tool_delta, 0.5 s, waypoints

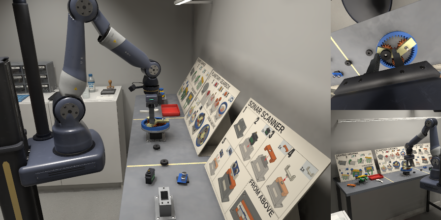R -65 424 1081, -1 100 -1, -8 1 100, 37. Base. Camera 529, 0 33 94, 100 1 0

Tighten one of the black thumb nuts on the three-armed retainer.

R501499500500500503486 B500500500
